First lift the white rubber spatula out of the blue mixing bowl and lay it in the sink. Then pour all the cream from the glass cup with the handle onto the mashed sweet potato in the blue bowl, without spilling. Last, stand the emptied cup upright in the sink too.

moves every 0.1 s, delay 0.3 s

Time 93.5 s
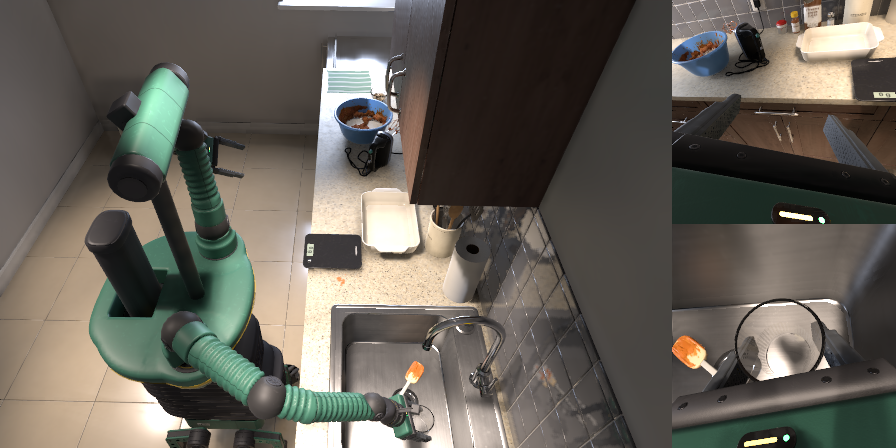C547 R572860378563577511516501401077e463766360 L416774589583549524505537407110e395694521

hold
hold
hold
hold
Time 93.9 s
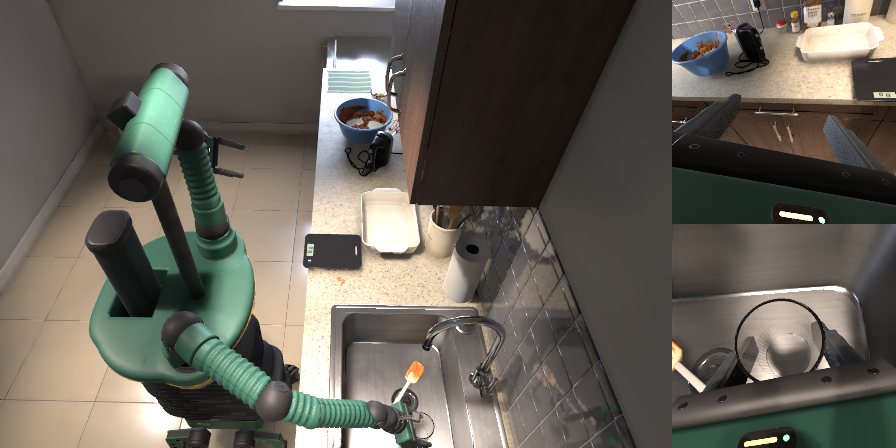C547 R574872378564577510516500401077e464777363 L416774589583549524505537407110e395695521

hold
R499497501
R499496501
hold
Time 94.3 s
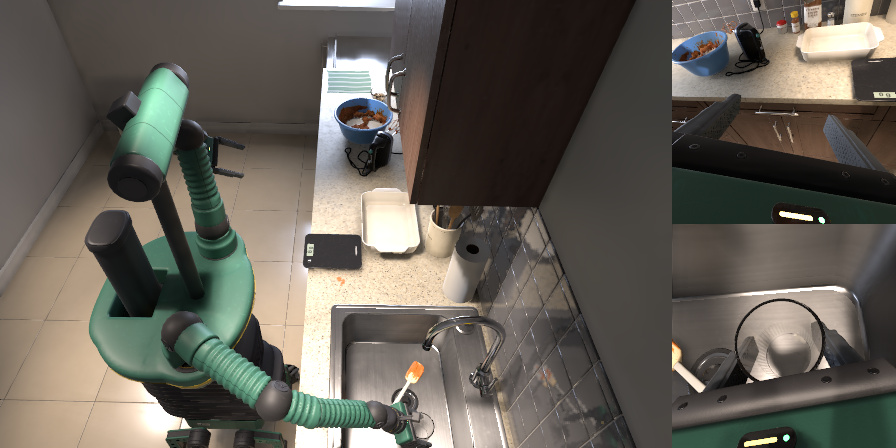C547 R574872378564576510516500401077e464777363 L416774589584549524505537407110e395694521

hold
hold
hold
hold
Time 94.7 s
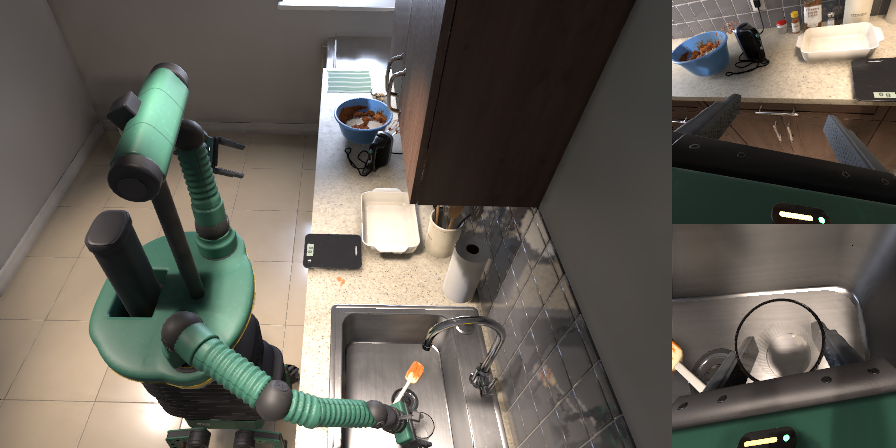C547 R574871378564576510516500401077e465777363 L416774589584549524505537407110e395694521

hold
R499499500
R499501500
R499503500
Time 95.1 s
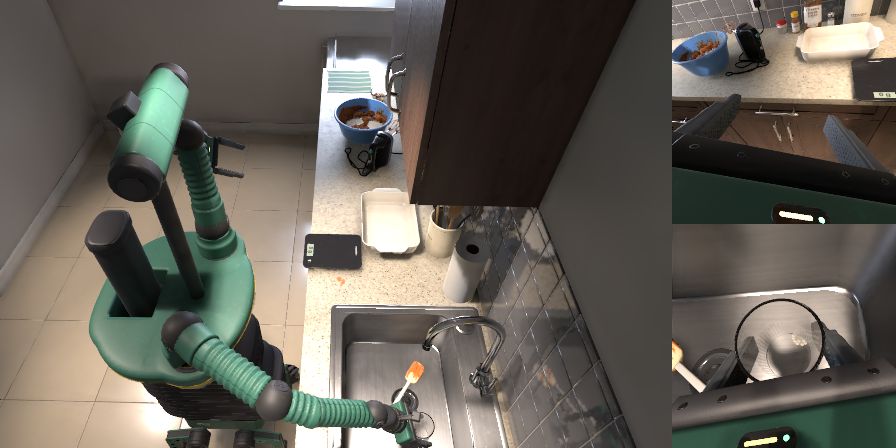C547 R574871378564576510516500401077e465777363 L416774589584549524505537407110e395694521

R499503500
R499503501
R499504500
R499498500
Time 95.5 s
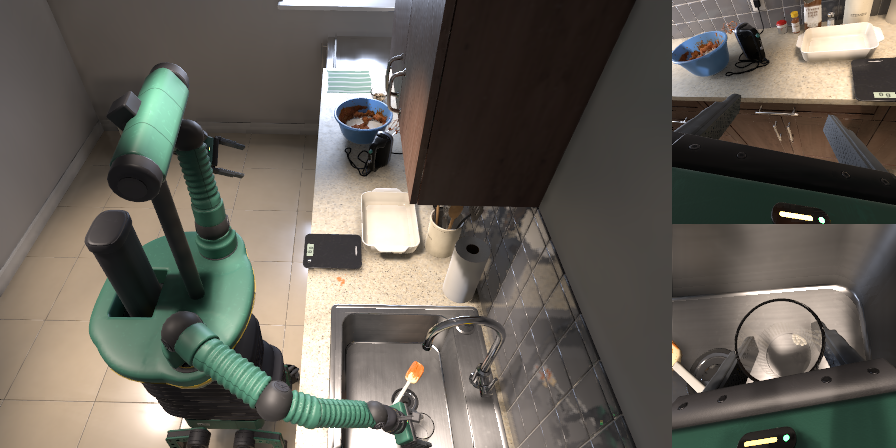C547 R574872378564576510516500401077e465778363 L416774589584549524505537407110e395694521

hold
hold
hold
hold
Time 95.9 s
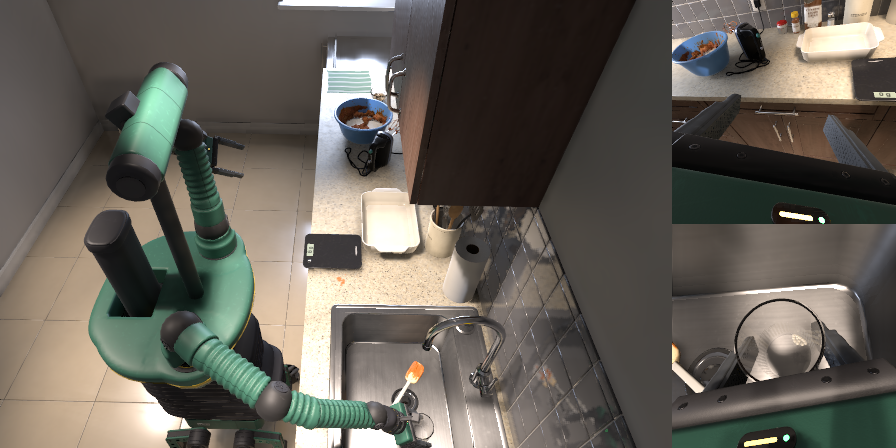C547 R574873378564576510516500401077e465779364 L416774589584549524505537407110e395694521

hold
R499498501500500500529
hold
hold
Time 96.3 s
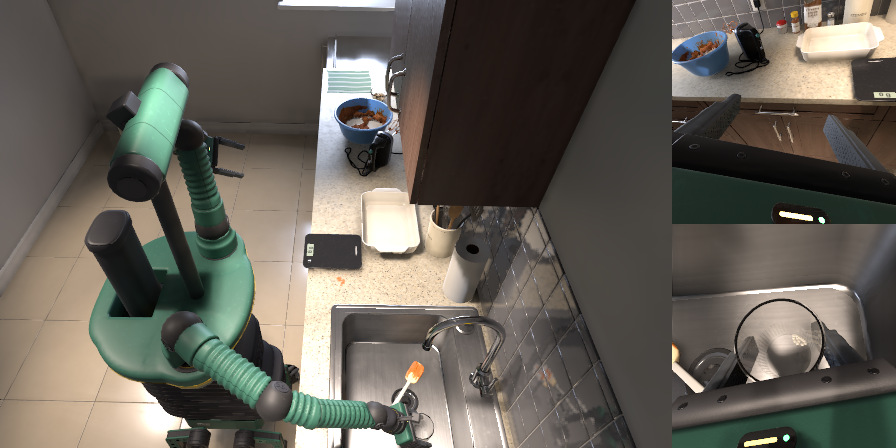C547 R574873378564576510516500401077e465779364 L416774589584549524505537407110e395694521

hold
hold
hold
hold
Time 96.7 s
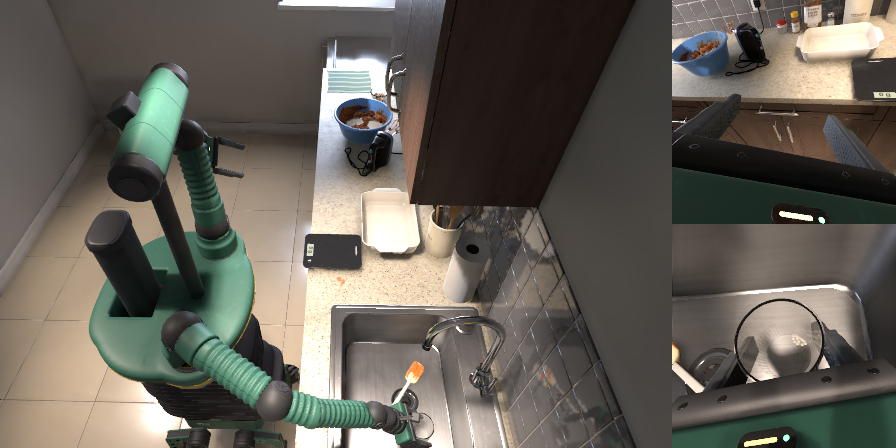C547 R574873378564576510516500401077e465778364 L416774589584549524505537407110e395694521

hold
R497495500
R492486499
R485476498
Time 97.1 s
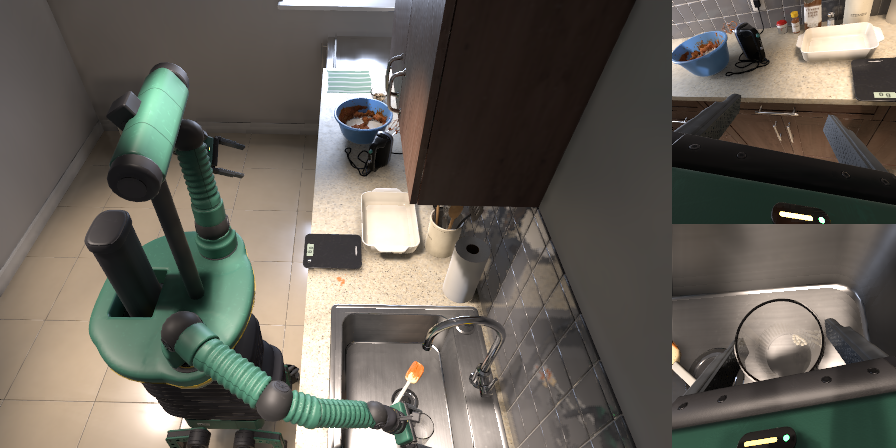C547 R574873378564576510516500401106e465778364 L416774589584549524505537407110e395694521

R478466497
R474459496
R472457497
R471457498e478454491
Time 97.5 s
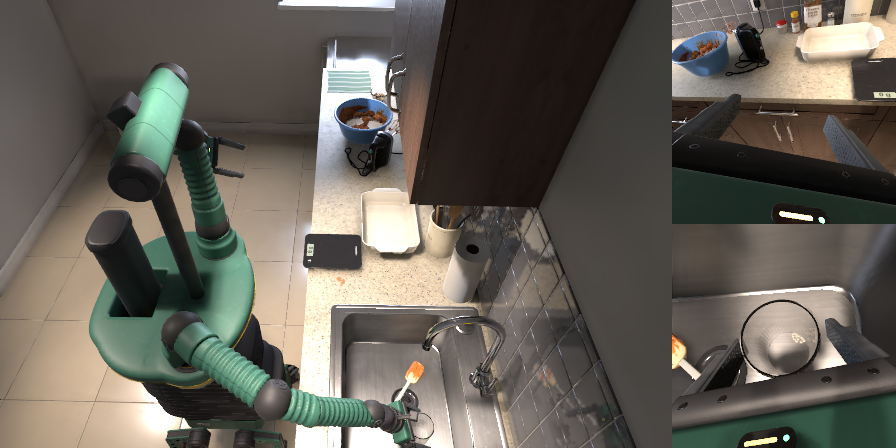C547 R570866377564576510516500401106e463764361 L416774589584549524505538407110e395694521

R471457498e473460488
R471457498
R472457498
R473457498
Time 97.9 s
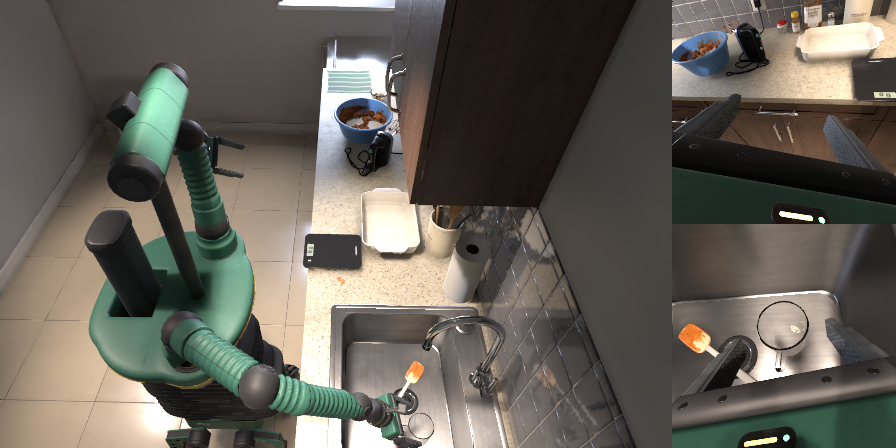C547 R561850375564576510515500401106e457748359 L416774589584549524505537407110e395695521

R473457498
R474459498
R478466499
R485475500
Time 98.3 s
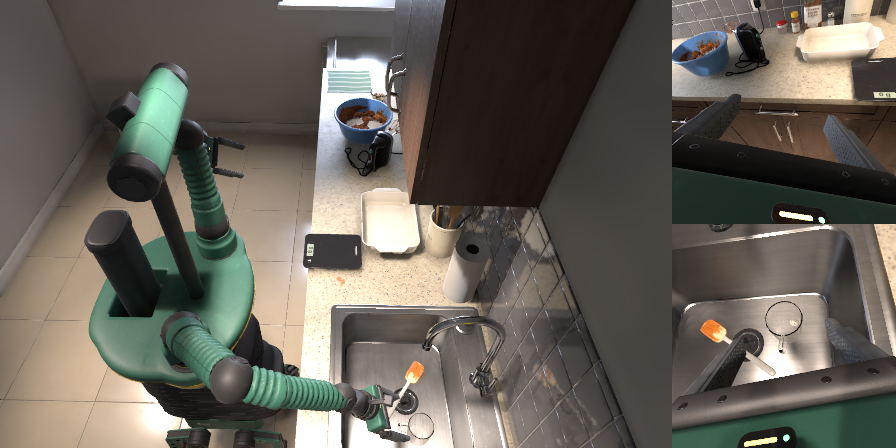C547 R550832373564576510515500401106e445731356 L416774589584549524505538407110e395694521

R493487500
hold
hold
hold
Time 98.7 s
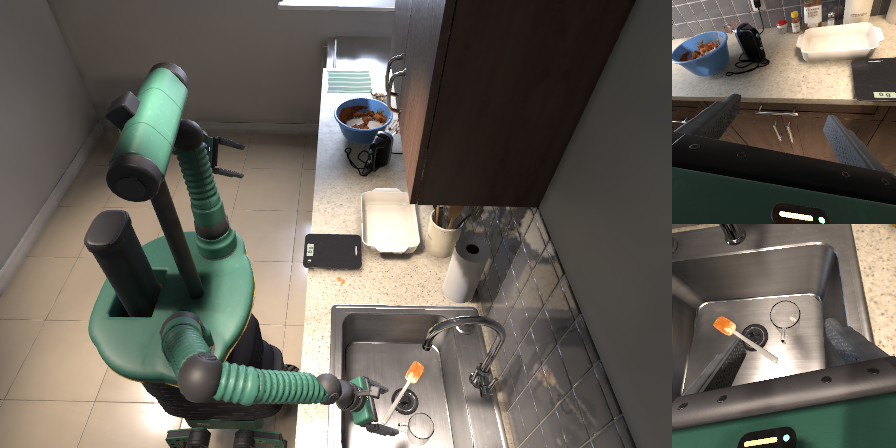C547 R540817372564576510515500401106e431723353 L416774589584549524505537407110e395694521

hold
R498498500
hold
hold
